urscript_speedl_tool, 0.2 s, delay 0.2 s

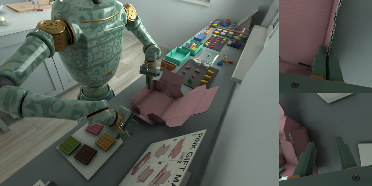R 16 529 358, 55 78 28, -48 58 -66, 36. L 102 562 679, 5 94 -34, -79 24 57, 3. Base. Camera 1389, 5 67 74, 100 -8 0

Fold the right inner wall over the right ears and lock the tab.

speedl(in_tool([0.000, 0.000, 0.000, 0.00, 0.00, 0.00]), a=5) # right
rq_move(172) # right
speedl(in_tool([0.004, -0.002, 0.004, 0.01, -0.01, 0.00]), a=5) # left
rq_move(63) # left
set_base([0.000, 0.000, 0.00])
